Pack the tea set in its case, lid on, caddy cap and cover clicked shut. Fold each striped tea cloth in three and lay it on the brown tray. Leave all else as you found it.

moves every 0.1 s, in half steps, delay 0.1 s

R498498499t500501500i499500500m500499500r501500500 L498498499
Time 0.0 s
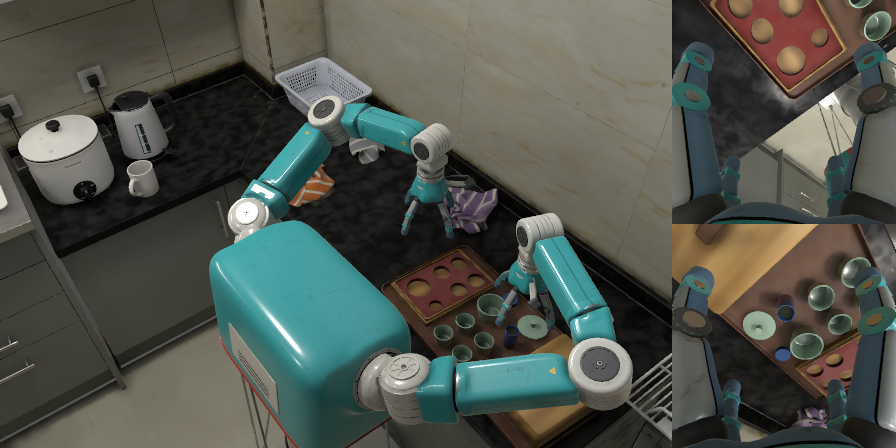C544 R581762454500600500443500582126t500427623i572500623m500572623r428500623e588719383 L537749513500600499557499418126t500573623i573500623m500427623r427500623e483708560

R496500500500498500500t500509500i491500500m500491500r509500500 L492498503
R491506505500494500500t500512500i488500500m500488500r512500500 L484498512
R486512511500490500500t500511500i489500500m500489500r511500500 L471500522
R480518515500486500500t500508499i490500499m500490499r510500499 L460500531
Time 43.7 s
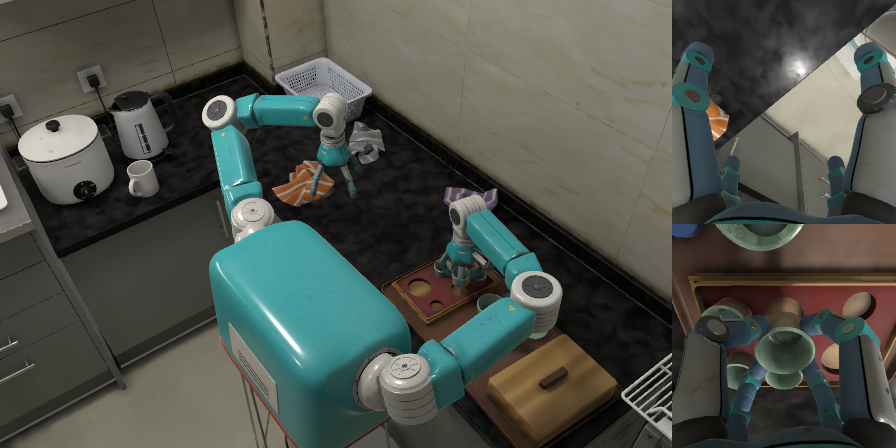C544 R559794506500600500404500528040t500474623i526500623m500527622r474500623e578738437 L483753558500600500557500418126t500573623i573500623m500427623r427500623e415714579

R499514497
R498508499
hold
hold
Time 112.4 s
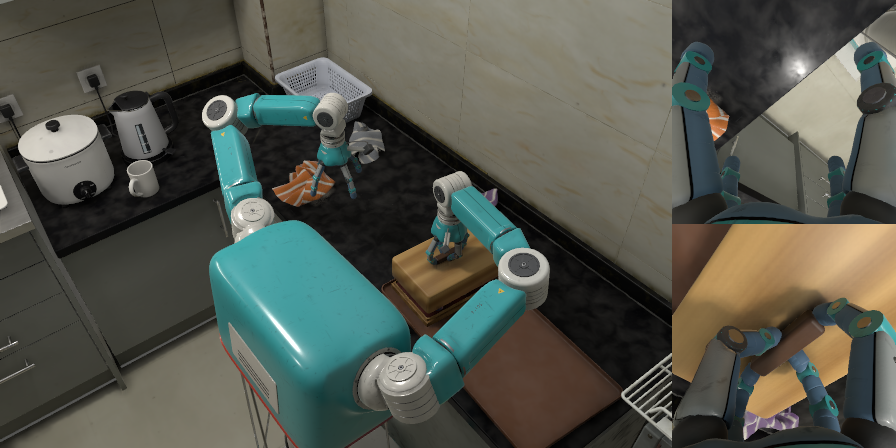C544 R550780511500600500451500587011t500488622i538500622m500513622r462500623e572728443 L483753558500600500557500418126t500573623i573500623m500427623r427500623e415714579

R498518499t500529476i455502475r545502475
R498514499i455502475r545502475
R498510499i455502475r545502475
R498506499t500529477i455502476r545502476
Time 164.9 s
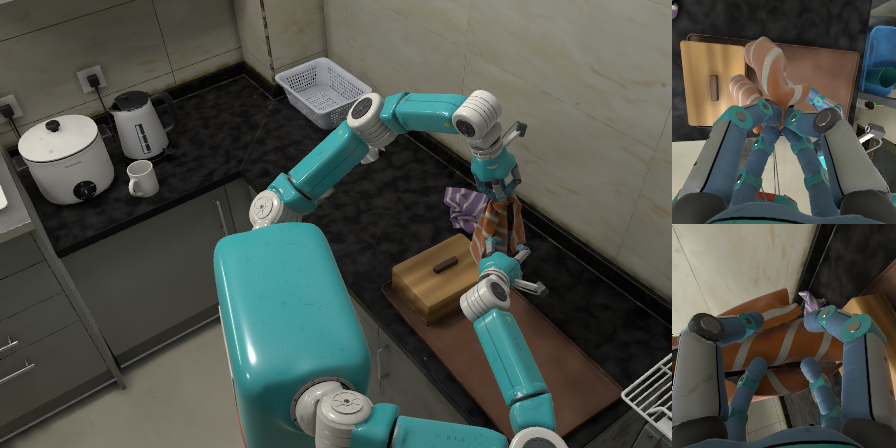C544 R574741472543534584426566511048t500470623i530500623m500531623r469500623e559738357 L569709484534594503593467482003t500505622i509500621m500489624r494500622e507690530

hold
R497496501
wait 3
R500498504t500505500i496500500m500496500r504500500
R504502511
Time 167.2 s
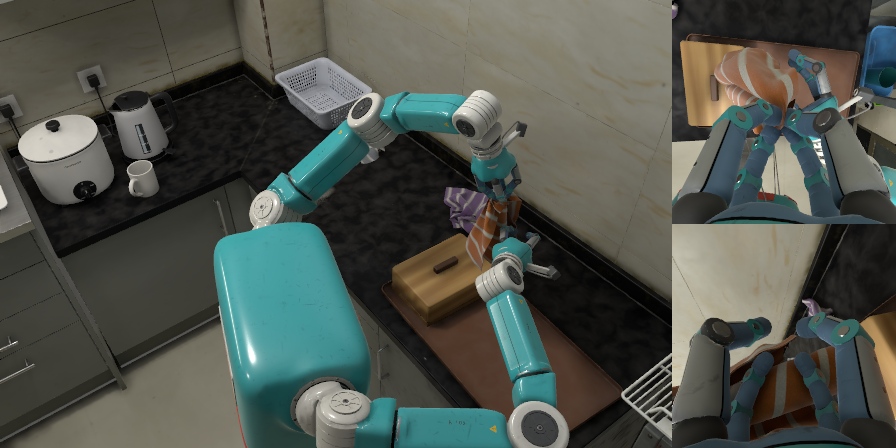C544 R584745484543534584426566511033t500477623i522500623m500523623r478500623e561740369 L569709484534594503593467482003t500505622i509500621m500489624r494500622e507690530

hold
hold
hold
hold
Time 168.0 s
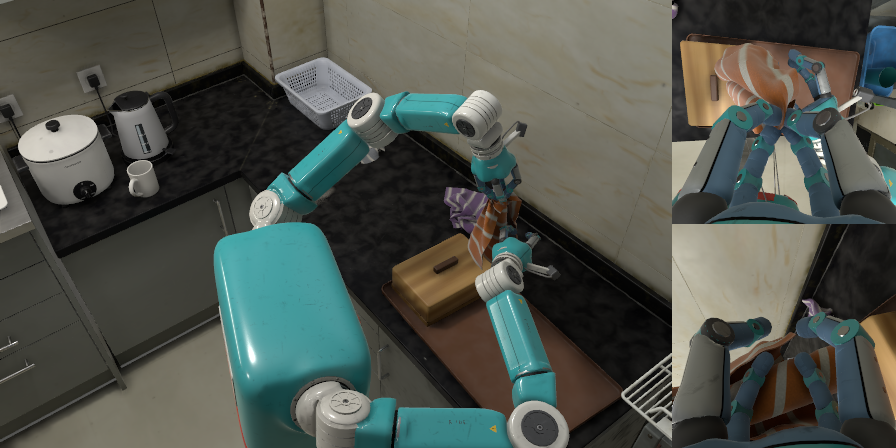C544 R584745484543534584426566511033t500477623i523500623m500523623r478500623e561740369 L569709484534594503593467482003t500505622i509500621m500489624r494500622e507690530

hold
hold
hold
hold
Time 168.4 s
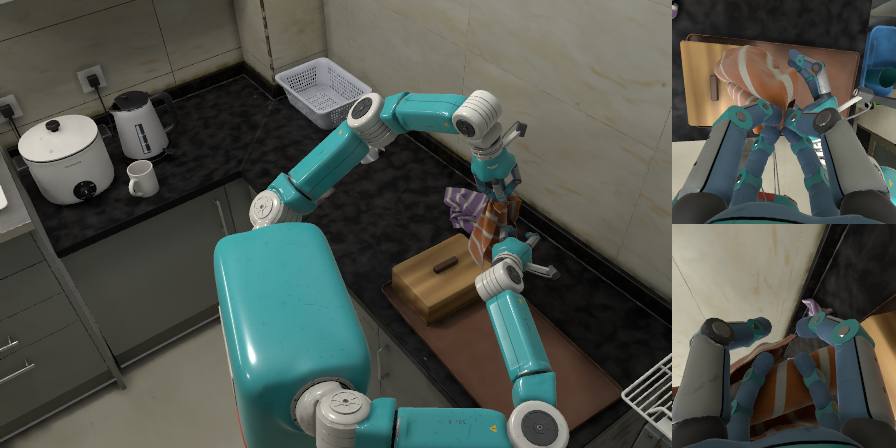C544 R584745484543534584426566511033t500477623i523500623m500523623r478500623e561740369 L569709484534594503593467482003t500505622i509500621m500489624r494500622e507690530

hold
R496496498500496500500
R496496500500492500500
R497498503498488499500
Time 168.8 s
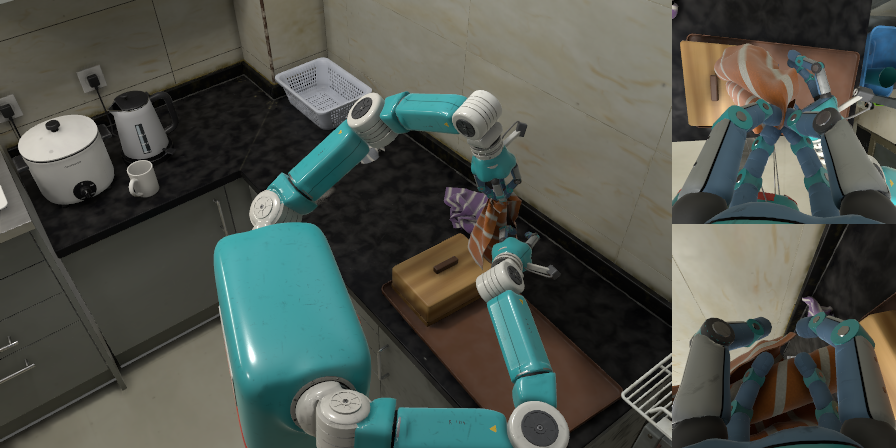C544 R583745484541534584426566510033t500477623i523500623m500523623r478500623e561740369 L569709484534594503593467482003t500505622i509500621m500489624r494500622e507690530

R495498502498484499500
R495498502500482500500
R494498504502482501500
R497496507500486500500
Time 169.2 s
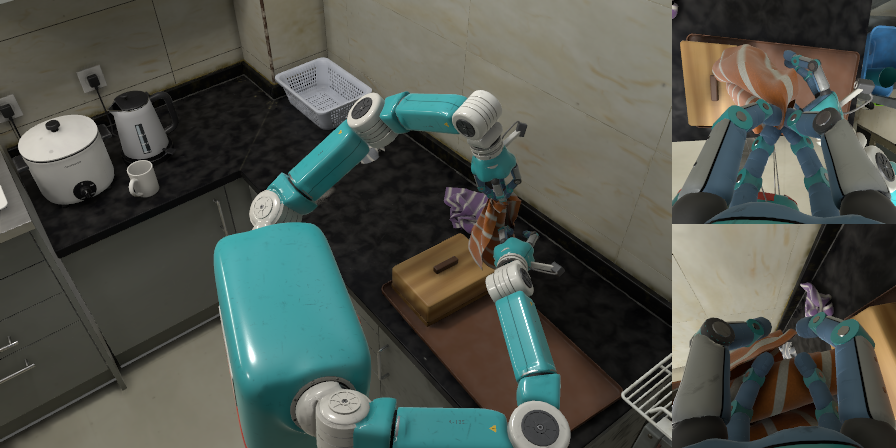C544 R582745485531535589425566500033t500477623i523500623m500523623r478500623e561737367 L569709484534594503593467482003t500505622i509500621m500489624r494500622e507690530

R498496510501488498500
R501496513
R501496513500498500500
hold
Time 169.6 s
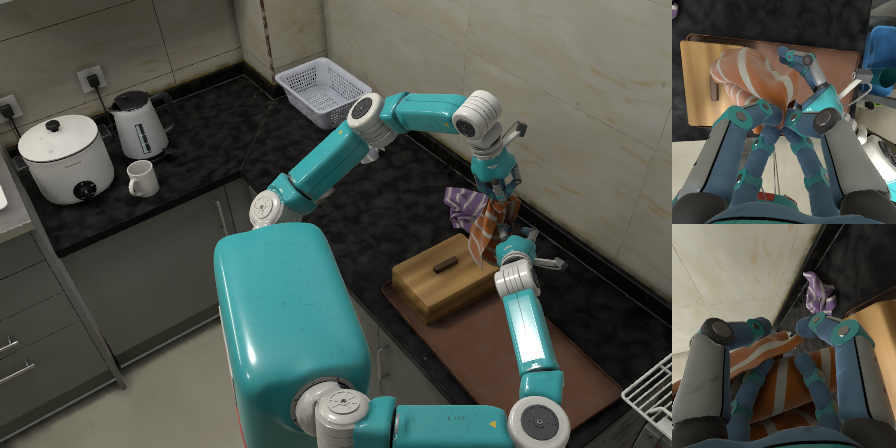C544 R582745488525534591426567495033t500477623i523500623m500523623r478500623e561735368 L570709484534594503593467482003t500505622i509500621m500489624r494500622e507690530

R499498502
hold
hold
hold
hold
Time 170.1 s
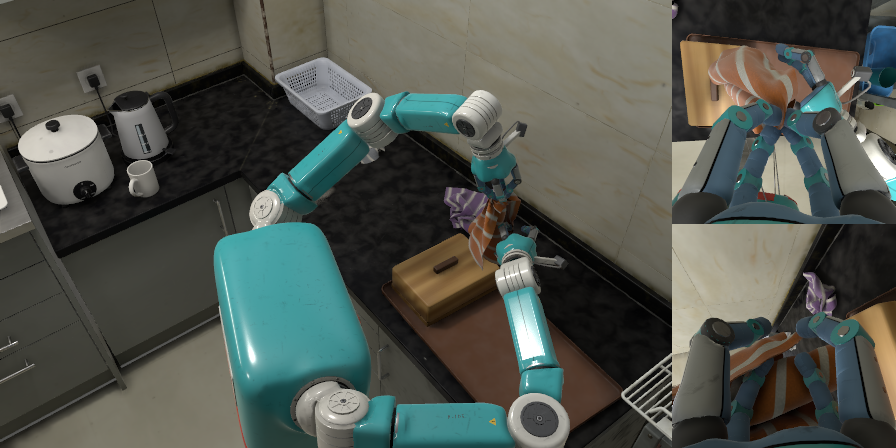C544 R583745488525534591425566495033t500477623i523500623m500523623r478500623e561735369 L569709484534594503593467482003t500505622i509500621m500489624r494500622e507690530

hold
hold
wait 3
R500496504
R502496510
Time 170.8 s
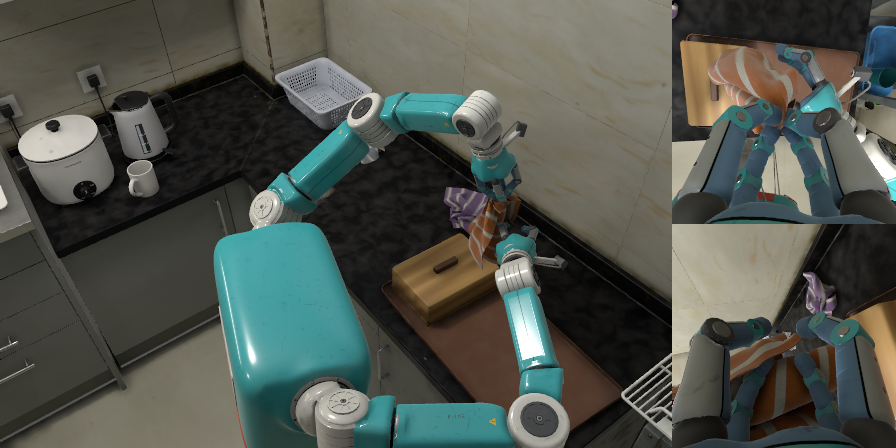C544 R583745489525534591425566495033t500477623i523500623m500523623r478500623e561735369 L569709484534594503593467482003t500505622i509500621m500489624r494500622e507690530

R504498517
R505498518
R506498516
R503498512
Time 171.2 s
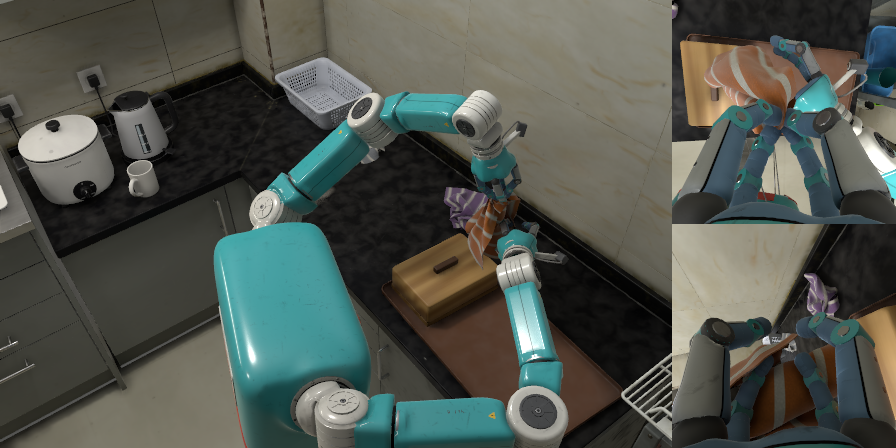C544 R584745492525534591425566495033t500477623i523500623m500523623r478500623e561735373 L569709484534594503593467482003t500505622i509500621m500489624r494500622e507690530

R501496507
hold
hold
hold
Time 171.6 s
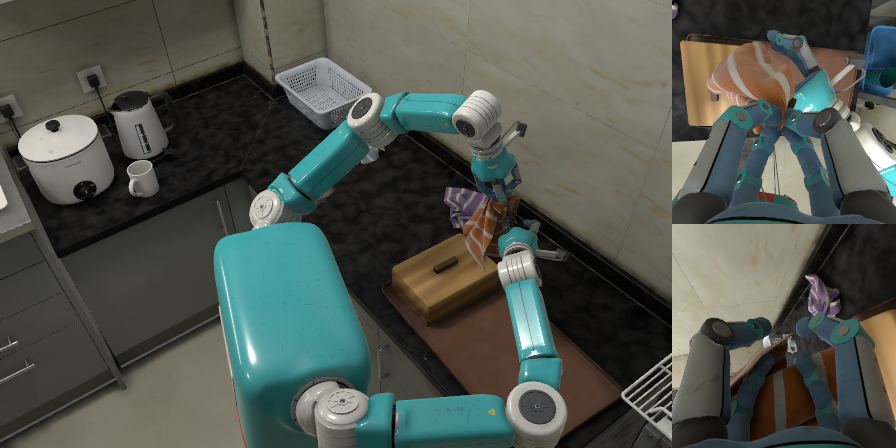C544 R585745493525534591425566495033t500477623i523500623m500523623r478500623e561735374 L569709484534594503593467482003t500505622i509500621m500489624r494500622e507690530

hold
hold
hold
hold
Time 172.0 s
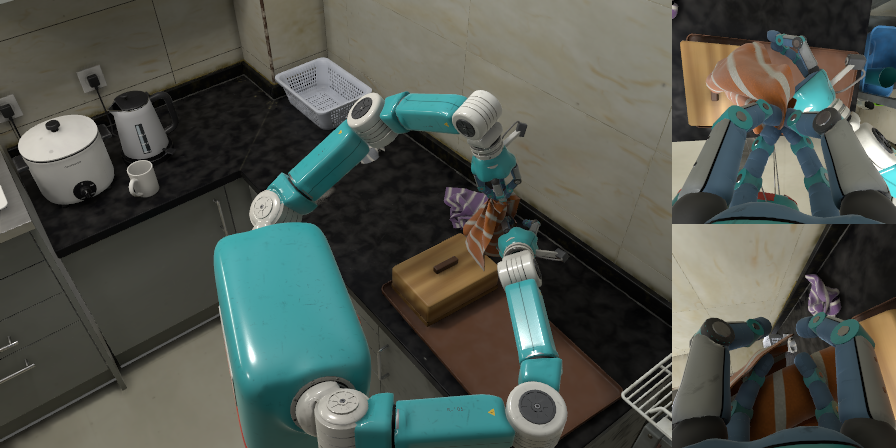C544 R585745493525534591425566495033t500477623i523500623m500523623r478500623e561735374 L569709484534594503593467482003t500505622i509500621m500489624r494500622e507690530

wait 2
R498498499500494500500t500499500i502500500m500501500r498500500
R498498499502488501500t500495500i505500500m500505500r494500500
R501498498503484499500r495500500
R503498499503480499500
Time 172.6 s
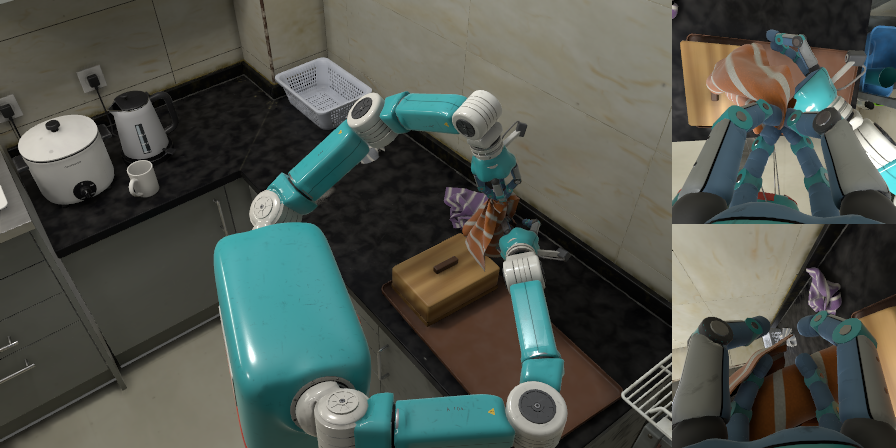C544 R585745493519534592426566491037t500474623i525500623m500525623r475500623e561734374 L569709484534594503593467482003t500505622i509500621m500489624r494500622e507690530

R503496499503476499500
R500496500503476499500
R498498499503480499500
R498498499503486499500
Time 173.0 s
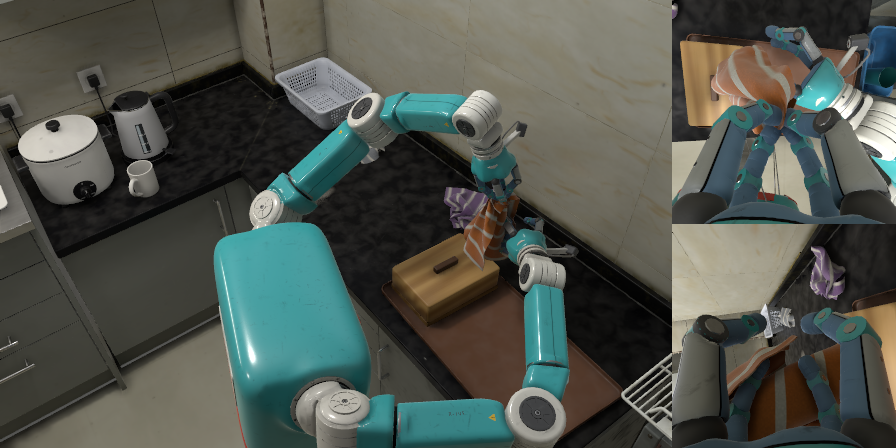C544 R585745493503532595428567480042t500472623i527500623m500528623r473500623e561740375 L570709484534594503593467482003t500505622i509500621m500489624r494500622e507690530

hold
hold
hold
hold
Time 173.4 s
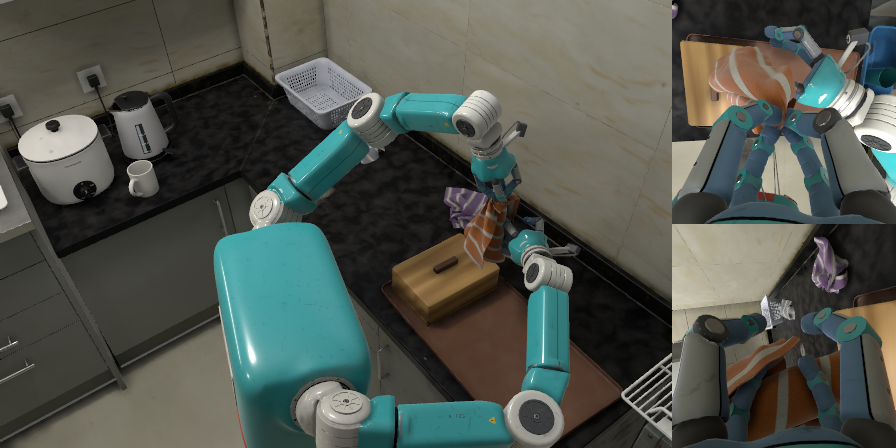C544 R585745493499531595430567477042t500472623i527500623m500528623r473500623e561744377 L569709484534594503593467482003t500505622i509500621m500489624r494500622e507690530

hold
hold
hold
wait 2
R493496501500498500500t500502500i498500500m500498500r502500500
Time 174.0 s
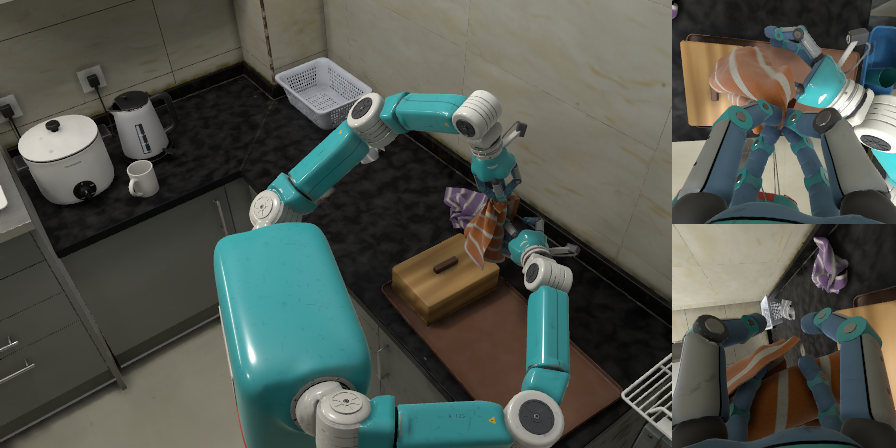C544 R585745493499531595430567477042t500472623i527500623m500528623r473500623e561744377 L569709484534594503593467482003t500505622i509500621m500489624r494500622e507690530

R489494504t500506500i495500500m500495500r505500500
R489494506r505500500
R487494505t500506500i495500500m500495500r506500500
R486494507t500505500i495500500m500495500r505500500
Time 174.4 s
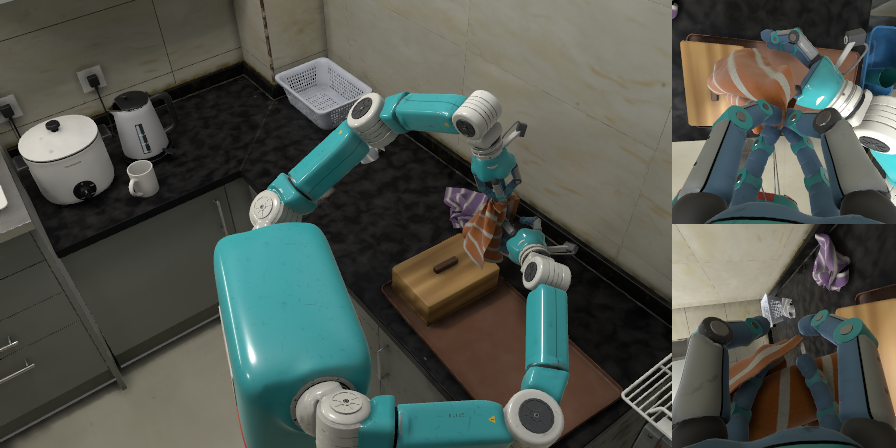C544 R583745494498531595430567477035t500477623i524500623m500524623r476500623e561743377 L569709484534594503593467482003t500505622i509500621m500489624r494500622e507690530

R486494507t500505498i494500498m500494498r506500498
R487494505t500513494i481500491m500481491r519500491
R489494504t500500501i499500500m500499500r501500500
Rt500497502m500503502
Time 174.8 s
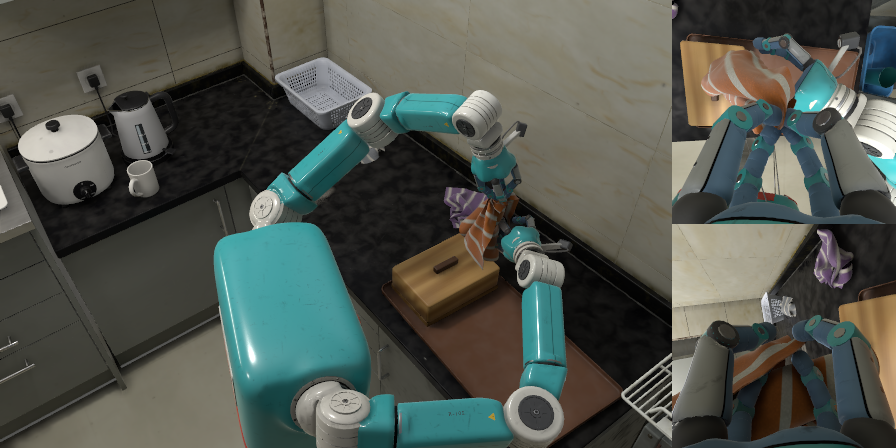C544 R581744496498531595430567477019t500484621i516500621m500516621r485500621e561742378 L569709484534594503593467482003t500505622i509500621m500489624r494500622e507690530

hold
hold
hold
hold
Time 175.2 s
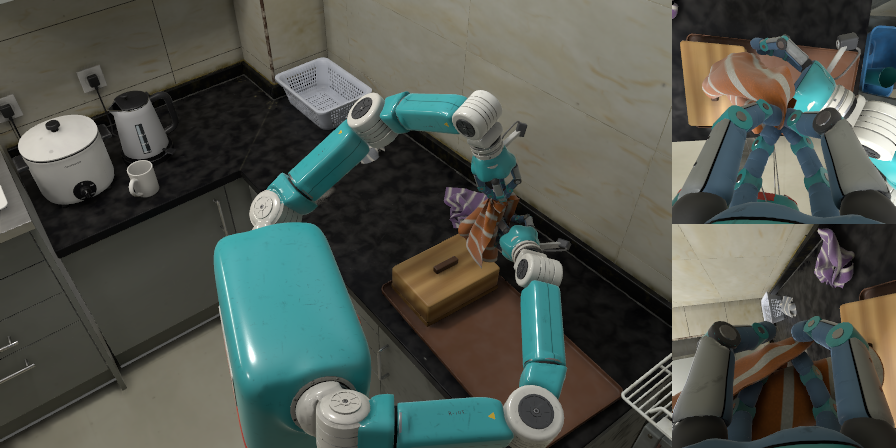C544 R580744496498531595430567477023t500482623i518500623m500518623r482500623e561742378 L569709484534594503593467482003t500505622i509500621m500489624r494500622e507690530

hold
hold
hold
hold
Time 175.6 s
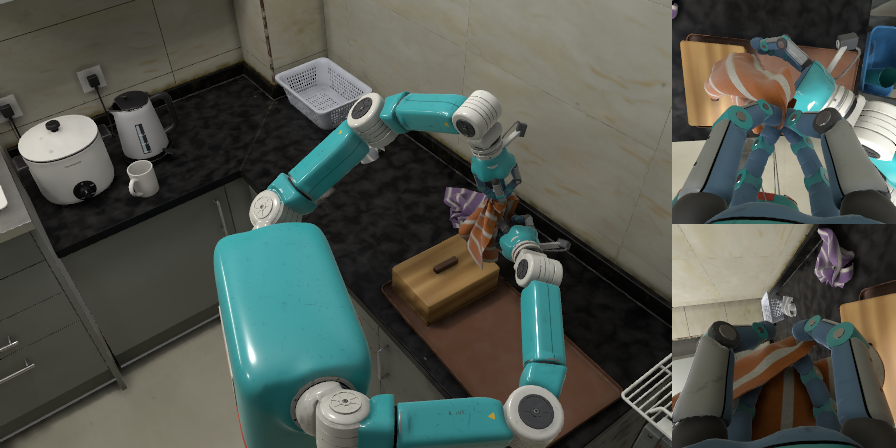C544 R580744496498531595430567477024t500481623i519500623m500519623r482500623e561742378 L569709484534594503593467482003t500505622i509500621m500489624r494500622e507690530

hold
R497496503t500505500i496500500m500496500r505500500
R494496504
R494496504t500506500i495500500m500495500r505500500e500490500
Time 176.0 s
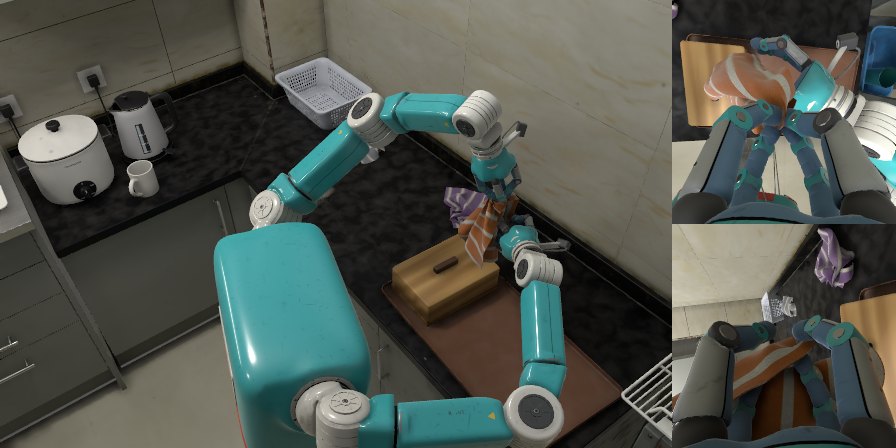C544 R580744496498531595430567477023t500482623i518500623m500518623r482500623e561742378 L569709484534594503593467482003t500505622i509500621m500489624r494500622e507690530

R494496504t500506500i495500500m500495500r505500500
Rt500505500i495500500m500495500r505500500
Rt500506500i495500500m500495500r505500500
Rt500506500i495500500m500495500r506500500
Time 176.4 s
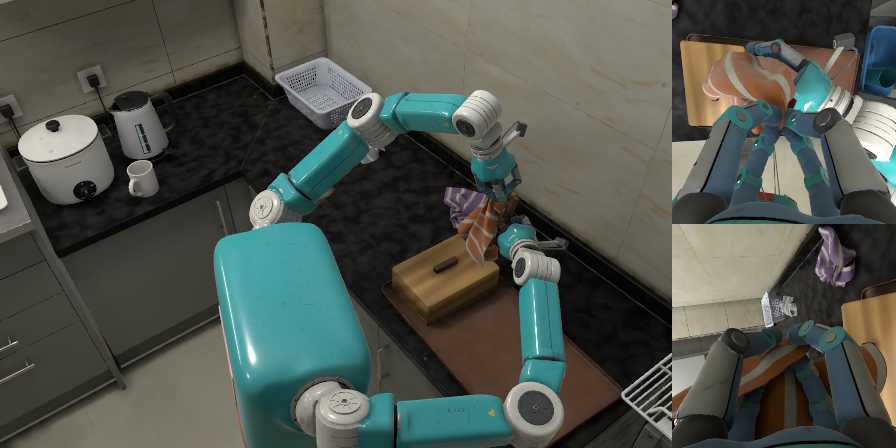C544 R580744497498531595430567477010t500490623i513500623m500513623r488500623e562740378 L569709484534594503593467482003t500505622i509500621m500489624r494500622e507690530

Rt500506500i495500500m500495500r506500500
Rt500507499i495500500m500494500r507500499
Rt500504498i494500499m500493499r510500500
Ri491500501m500491501r510500500
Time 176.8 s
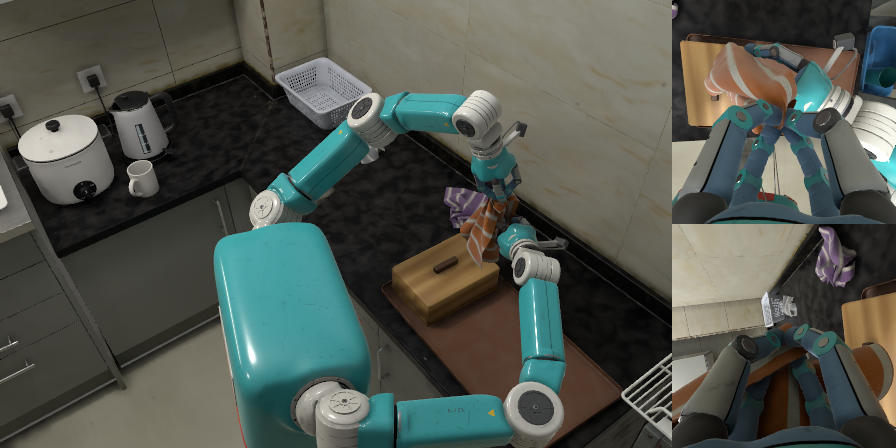C544 R579744497498531595430567477005t500492626i510500624m500510625r490500625e562740378 L569709484534594503593467482003t500505622i509500621m500489624r494500622e507690530

Ri490500500r505500497
Rt500506497i487500498m500492496r507500495
Rt500520487i471500477m500470477r532500479
Rt500531475i458500454m500456454r546500458
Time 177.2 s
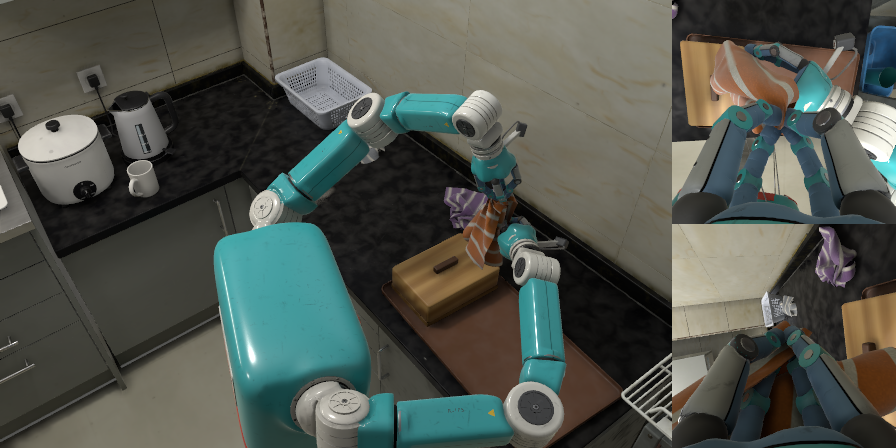C544 R579744497498531595430567477003t500492625i508500628m500509628r492500627e562740378 L569709484534594503593467482003t500505622i509500621m500489624r494500622e507690530

Rt500536466i456500438m500452440r551500442
Ri456500441m500453443
Ri455500442m500454443
Ri455500443
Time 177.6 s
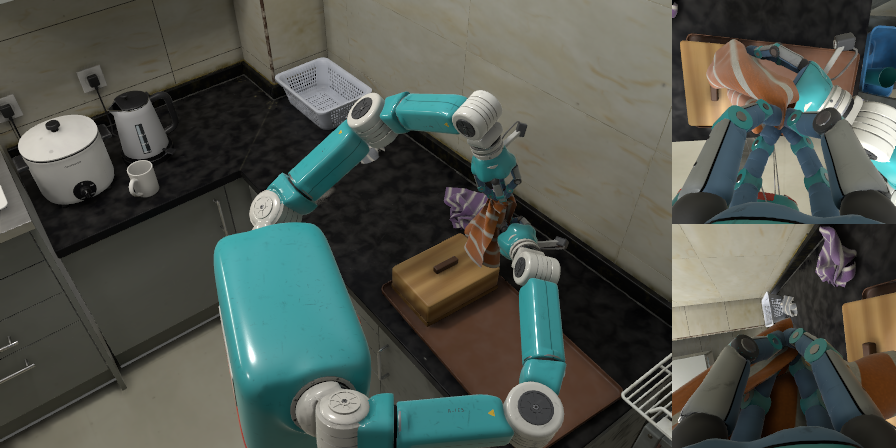C544 R579743497498531595430567477000t500495624i507500626m500507626r495500626e562740378 L569709484534594503593467482003t500505622i509500621m500489624r494500622e507690530

Rm500454444 L498496499
hold
hold
hold
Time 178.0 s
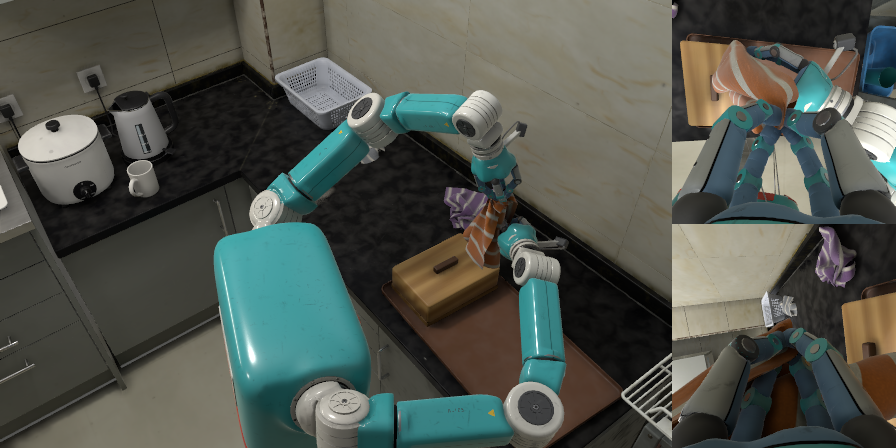C544 R580744497498531595430567477000t500495623i507500626m500507626r495500627e562740378 L570709484534594503593467482003t500505622i509500621m500489624r494500622e507690530

hold
hold
hold
hold
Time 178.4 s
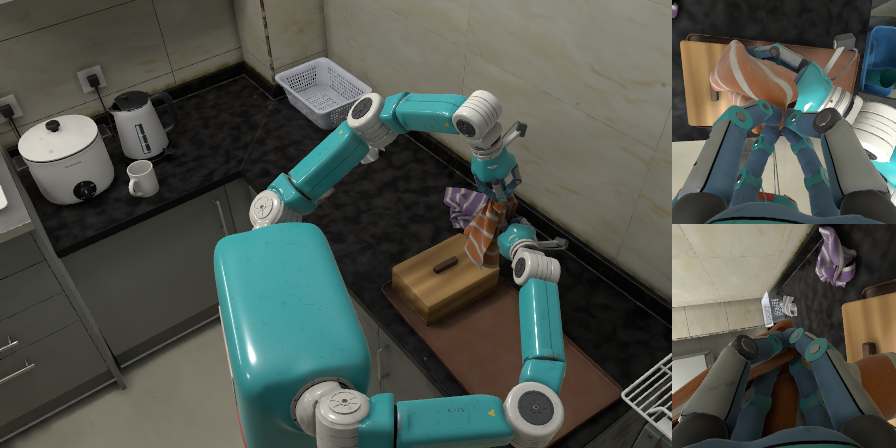C544 R580744497498531595430567477000t500495623i507500626m500507626r495500627e562740378 L570709484534594503593467482003t500505622i509500621m500489624r494500622e507690530

hold
hold
hold
hold
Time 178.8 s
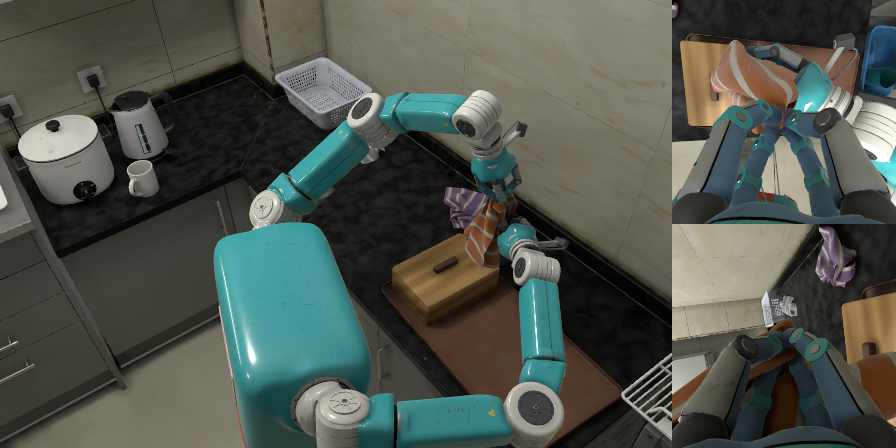C544 R580744497498531595430567477000t500495623i507500626m500507626r495500627e562740378 L570709484534594503593467482003t500505622i509500621m500489624r494500622e507690530

hold
hold
hold
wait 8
R502498495498502499500 L501496498501504498500
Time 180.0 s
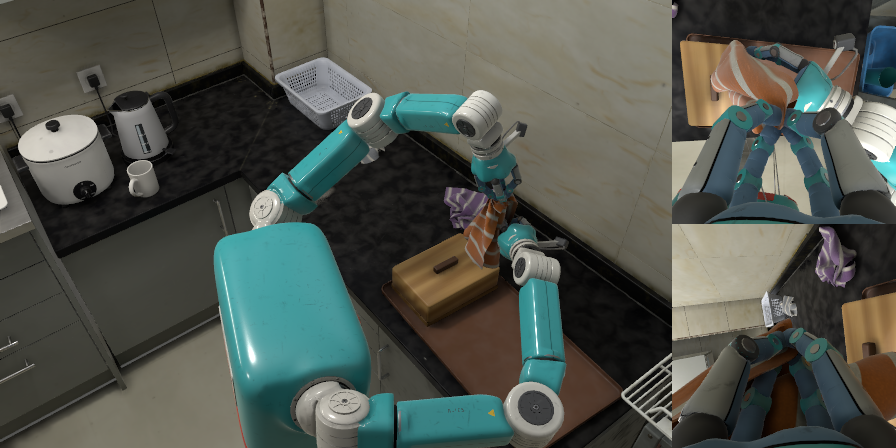C544 R580744497498531595430567477000t500495623i507500626m500507626r495500627e562740378 L570709484534594503593467482003t500505622i509500621m500489624r494500622e507690530

R509498489496502498500 L503498497503508499500
R514496482493502495500 L505500498503510499500
R520498478492502494500 L508502497503514499500
R527498473489504495500 L512502497505520498500
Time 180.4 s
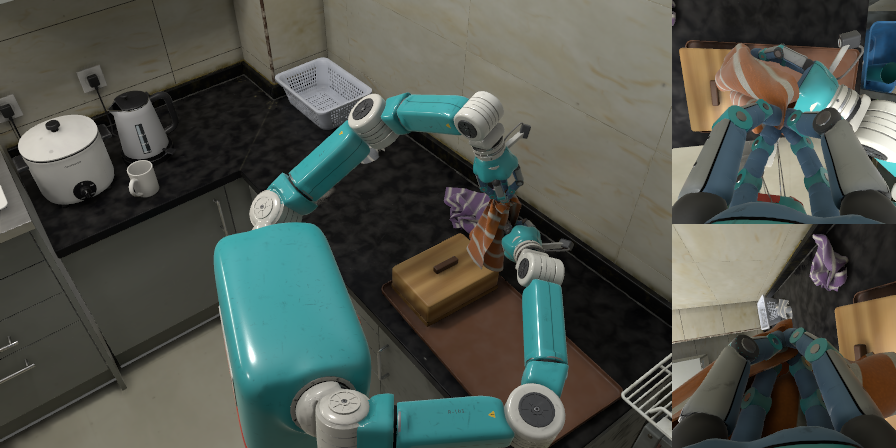C544 R582744494501534594431568476000t500495624i507500626m500507625r495500627e562739377 L571709483535594502591467476003t500505622i509500621m500489624r494500622e508690530

R534498467487506494500r548500441 L515504496507522499500
R536496463485504494500 L515506496505524498500
R534496462485504494500 L515508496505524498500
R531496463486506492500 L515508496505526498500
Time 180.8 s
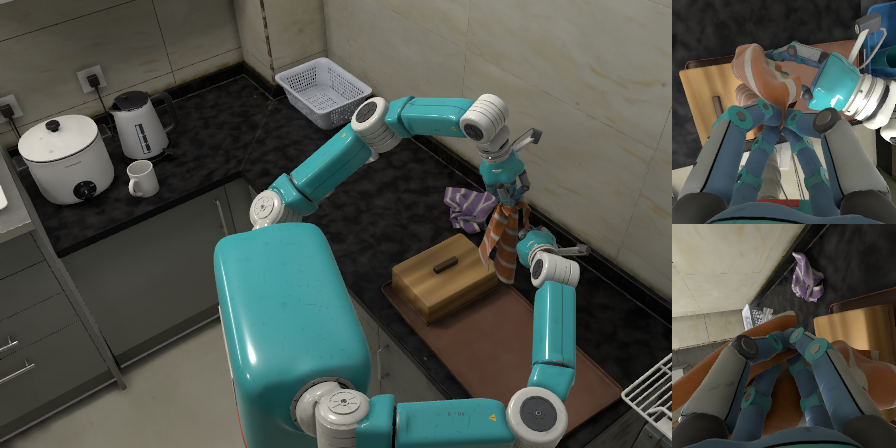C544 R590744487505543590432568471000t500495624i507500626m500507626r495500627e561737374 L575711483536593500585467459003t500505621i509500621m500489624r494500622e509692529

R532496462486506492500e498478484 L516510494508526497500
R534496462485504494500e496474485 L517510496508526497500
R533496464485504494500e496476489 L517510496505526498500
R529494465486506492500e498480490 L515510496505526498500
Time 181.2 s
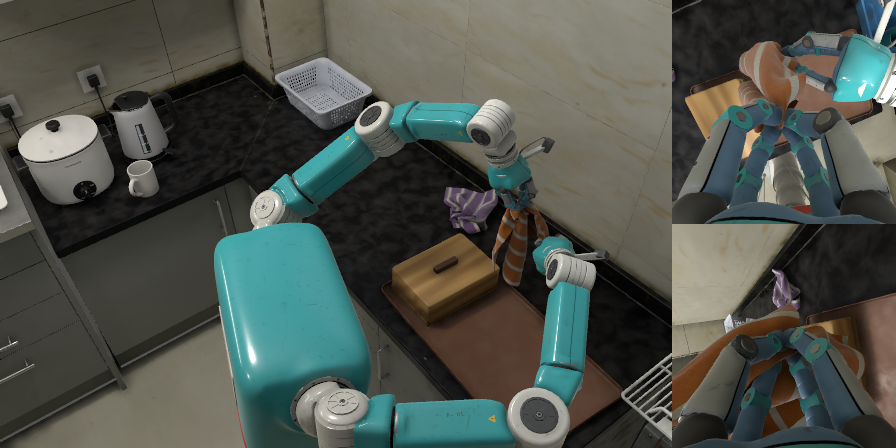C544 R598744478511552585435568466000t500494624i507500626m500507626r495500627e561732370 L579713482537593497575468442003t500505621i509500621m500489624r494500622e511694528

R529496465485506494500 L518516495507526499500
R531492463485506494500 L519514495507528499500
R526488466484504491500 L515510496506528496500
R523490467484504491500 L513512495506526496500
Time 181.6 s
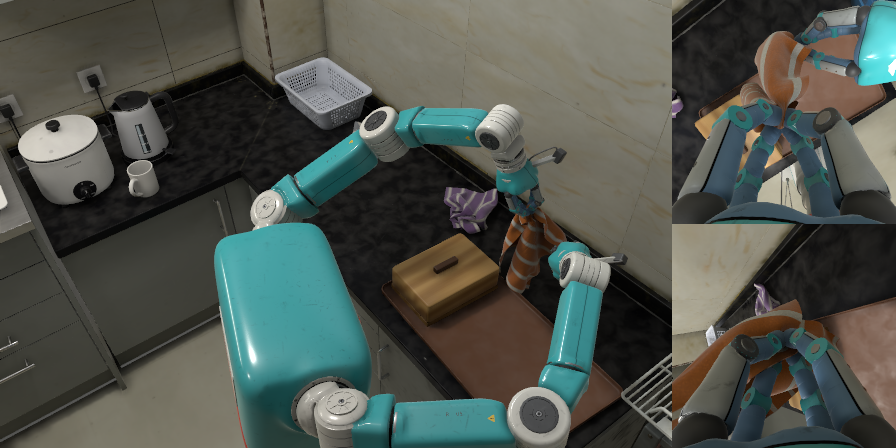C544 R604744470517561578437567461000t500495624i507500626m500507626r495500627e560728368 L583717480537593494561471426003t500505621i509500621m500489625r494500622e513697527

R523490467485506494500 L518514495507526499500
R525492467485506494500 L519516495507526499500
R522488470484506491500 L517516496505526498500
R519488471484506491500 L515516496505526498500
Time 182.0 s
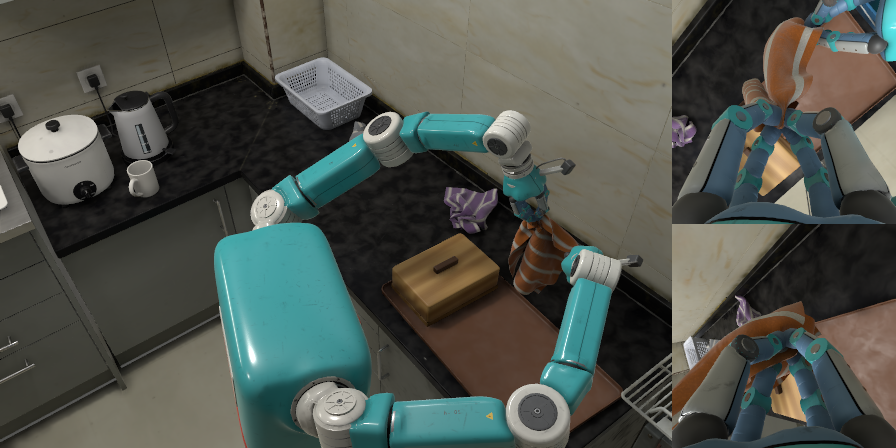C544 R610742463523568570439566456000t500495624i507500626m500507626r495500627e559724368 L587721479538592491544474414003t500505621i509500621m500489624r494500622e515700526

R517488470485504494500 L516516494507526499500
R517486470485504494500e494476499 L516516494508528497500
R517486472484506491500 L517516496506528496500
R515484476484506491500 L517518496505526498500
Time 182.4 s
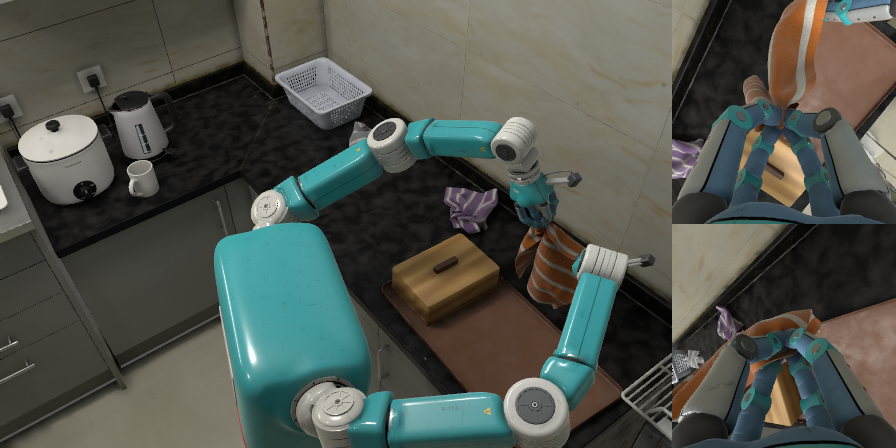C544 R614740456530574560440564451000t500494624i507500626m500507626r495500627e558720367 L591725478537592488525478406003t500505621i509500621m500489624r495500622e517703524

R515486476485506494500 L518520495507526499500
R513486475485504494500 L518518495507526499500
R510484478486504492500 L517518496506526496500
R509484480484506491500 L516518494506526496500
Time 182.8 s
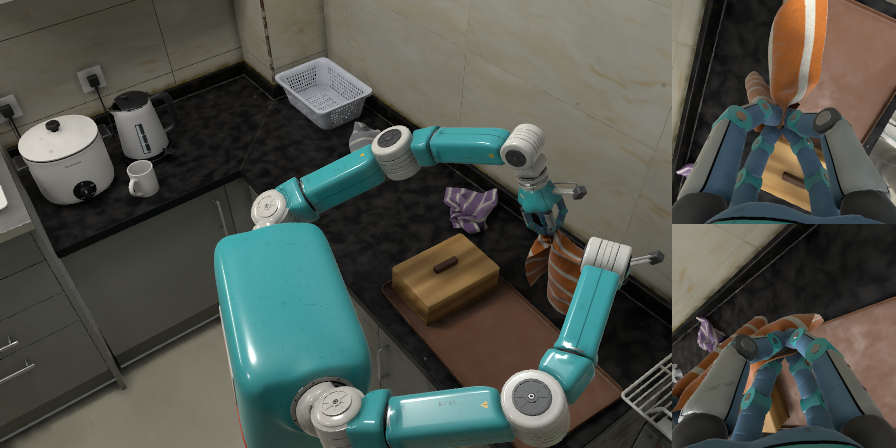C544 R618738451536579551442561446000t500494624i507500626m500507626r495500627e557716368 L595730477535592485506482402003t500505621i509500621m500489624r495500622e519706522

R509484480484506493500 L518520495507526499500
R507484484485504494500 L518520495507526499500
R507486484486504492500 L515518496505526498500
R505486485488504493500 L512516497505524498500
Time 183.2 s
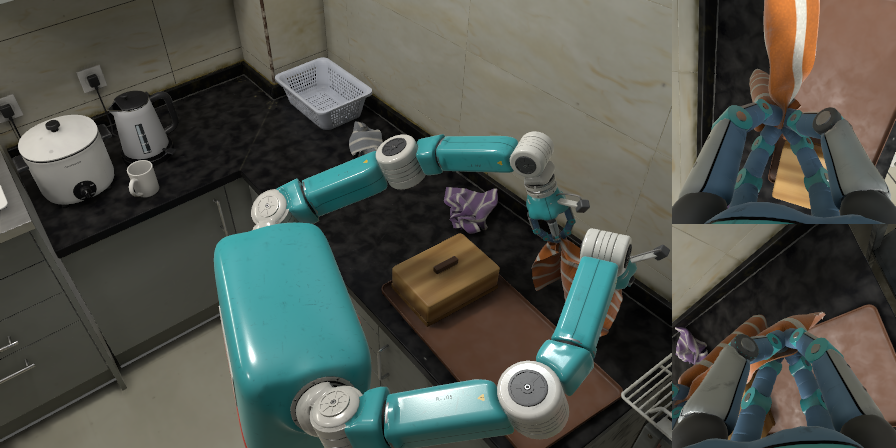C544 R620735446541582540443558442000t500494624i507500626m500507626r495500627e556712370 L600735476534593483487487402003t500505621i509500621m500489624r495500621e521709517

R503486488489504495500 L511514496505520498500
R502488490491504496500 L508510497505514498500
R501492494495502498500 L505506498503510499500
hold
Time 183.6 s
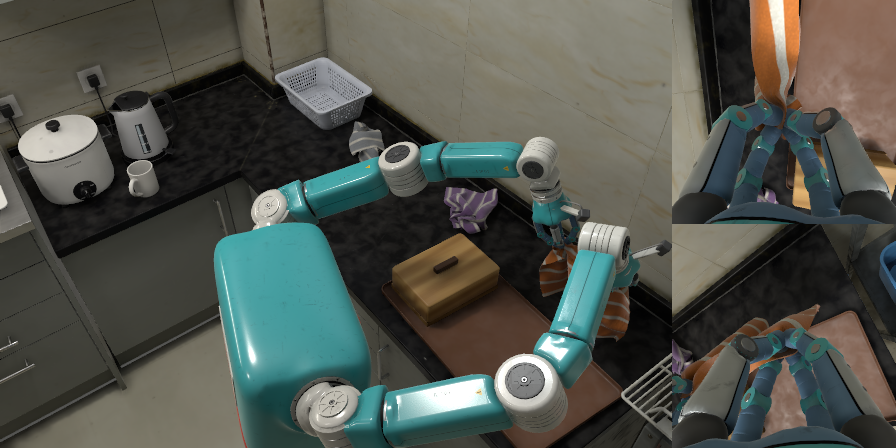C544 R621733444546583533443555439000t500494624i507500626m500507626r495500627e555709371 L602738475533593482473490404003t500505621i509500621m500489624r495500622e522712514

hold
hold
hold
R498496499
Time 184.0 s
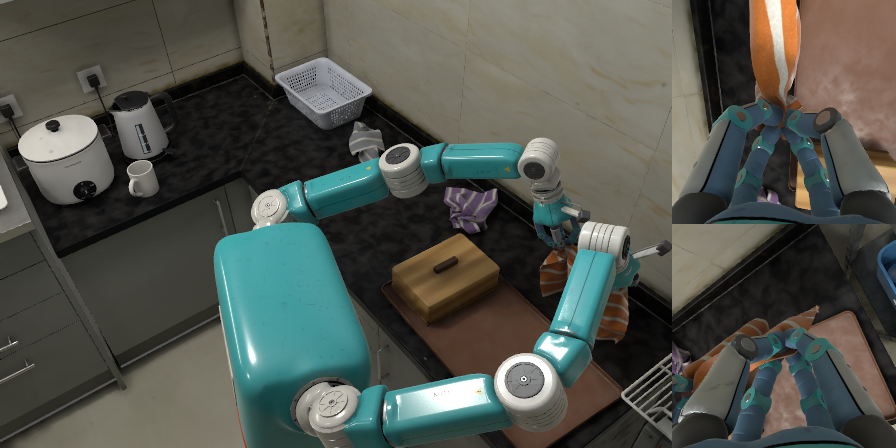C544 R621733443545583532443555439000t500494624i507500626m500507626r495500627e555709371 L602739475532593481472490404003t500505621i509500621m500489624r495500622e522712513

hold
hold
hold
hold
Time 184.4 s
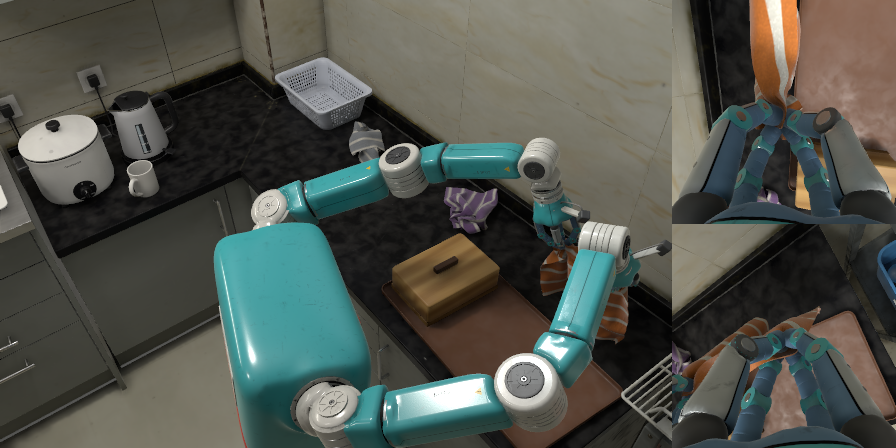C544 R621733443545583532443555439000t500494624i507500626m500507626r495500627e555709371 L602739475532593481472490404003t500505621i509500621m500489625r495500621e522712513

hold
hold
hold
hold
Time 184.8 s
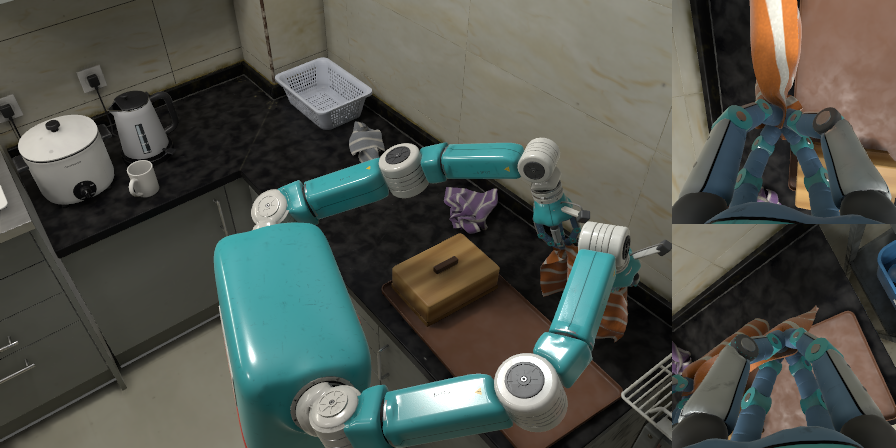C544 R621733443545583532443555439000t500494624i507500626m500507626r495500627e555709371 L602739475532593481472490404003t500505621i509500621m500489625r495500621e522712513

hold
hold
hold
hold
hold
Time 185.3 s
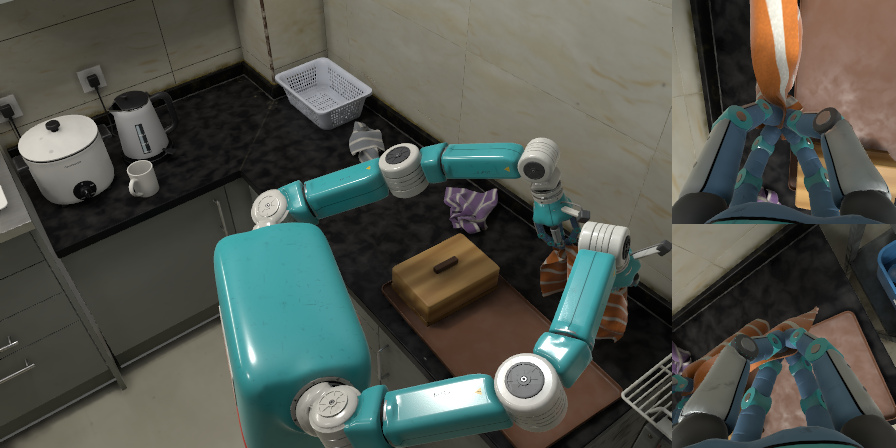C544 R621733443545583532443555439000t500494624i507500626m500507626r495500627e555709371 L602739475532593481472490404003t500505621i509500621m500489625r495500621e522712513

hold
hold
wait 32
R494492499501500498500 L496498498499498497500
R489486500503500497500 L492498494495496496500
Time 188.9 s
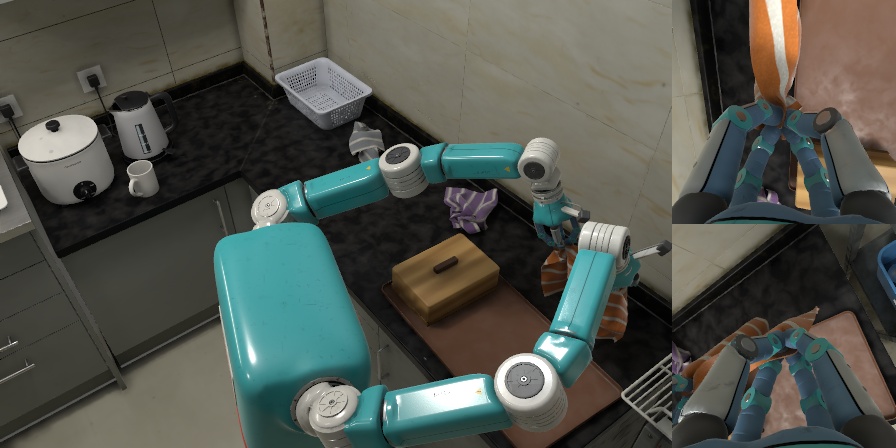C544 R621733443545583532443555439000t500494624i507500626m500507626r495500627e555709371 L602739475533593481472490404003t500505621i509500621m500489625r495500621e522712513

R484478497505498498500 L486498492491494492500
R480474496505498498500 L482496486488492488500
R475468498507498499500 L477498483485490485500
R470464498510498498500e490486474 L472500479483488484500
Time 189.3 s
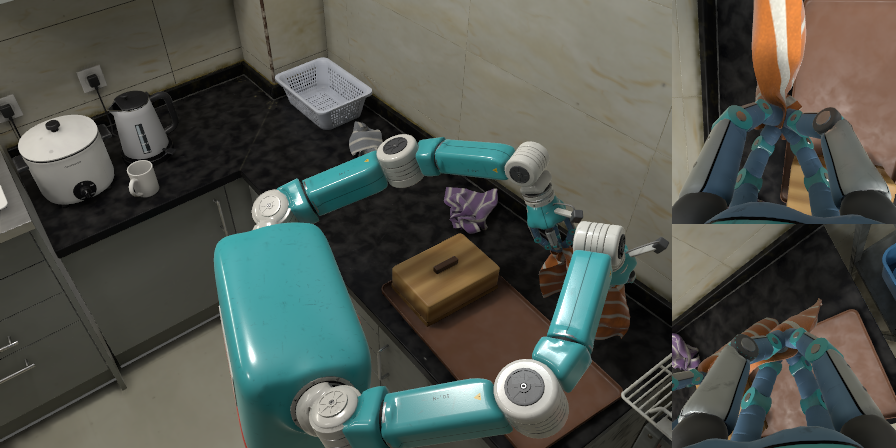C544 R618729443546581536444558441000t500494624i507500626m500507626r495500627e555708368 L600739473540588476477485404003t500505621i509500621m500489625r495500621e521713523

R466464498512498499500e487484470 L472500479481486483500
R466464498512498499500 L470498478481486483500
R466466498512498499500 L472500479481488483500
R465468500511498496500 L472500479481488483500
